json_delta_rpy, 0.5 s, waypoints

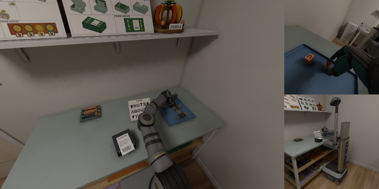R 408 -352 44, 1 -42 -91, -100 -3 1, 18, tips 12 18 104, 12 61 105, 6 37 62. Base. Camera 21 128 676, 74 -28 -62, -36 -93 0

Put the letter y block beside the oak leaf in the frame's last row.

{"arm": {"position": {"x": -0.5, "y": -0.8, "z": -13.4}, "rotation": {"roll": 0.0, "pitch": -0.1, "yaw": -0.1}, "grip": 0.11, "thumb": {"thumb_x": 0.0, "thumb_y": 5.0, "thumb_z": 0.0}, "index": {"index_x": 0.1, "index_y": -6.0, "index_z": 0.1}, "middle": {"middle_x": 0.0, "middle_y": 0.1, "middle_z": 0.2}}, "base": {"forward": 0.1, "left": 0.1, "turn_left": 0.0}}
